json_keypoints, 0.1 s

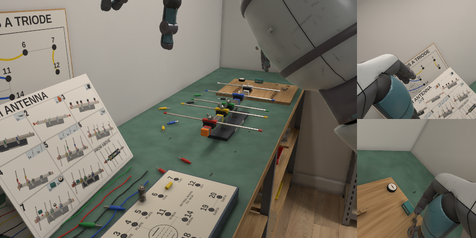R 649 -687 124, 2 -4 -100, 47 -88 4, 15, tips 21 32 153, 23 81 155, 9 55 79. L 625 548 452, 42 -7 -91, -89 16 -42, 119, tips 21 14 152, 30 -130 154, 6 -130 154. Base. Camera 286 1056 498, 42 -83 -37, -89 -45 0
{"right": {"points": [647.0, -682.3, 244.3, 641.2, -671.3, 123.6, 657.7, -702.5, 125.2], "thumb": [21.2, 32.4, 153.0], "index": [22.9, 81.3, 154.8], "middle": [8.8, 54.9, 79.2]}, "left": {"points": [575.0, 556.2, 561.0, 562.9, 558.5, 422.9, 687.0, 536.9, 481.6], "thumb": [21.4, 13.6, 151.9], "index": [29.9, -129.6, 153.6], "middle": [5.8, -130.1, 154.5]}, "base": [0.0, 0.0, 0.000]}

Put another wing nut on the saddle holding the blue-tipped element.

{"right": {"points": [645.3, -649.6, 266.3, 642.7, -644.2, 146.0, 655.2, -660.2, 146.8], "thumb": [22.4, 45.0, 150.1], "index": [24.7, 69.8, 152.3], "middle": [8.8, 54.9, 79.1]}, "left": {"points": [575.3, 556.0, 561.0, 563.2, 558.4, 422.9, 687.3, 536.8, 481.5], "thumb": [21.4, 13.5, 151.9]}}
